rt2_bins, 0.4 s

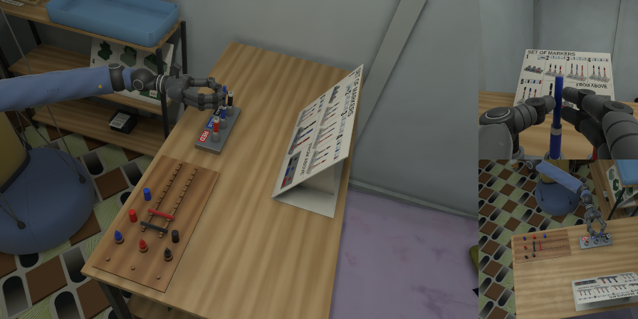R 900 137 156, 100 4 4, 4 -100 -1, 7, tips 0 -15 176, 15 14 178, -15 14 178. Base. Camera 1149 -723 886, -12 64 -76, 96 28 8

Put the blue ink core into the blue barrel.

0 128 128 120 128 128 128 255 128 128 128 128 128 128 128 128 128 128 128 128
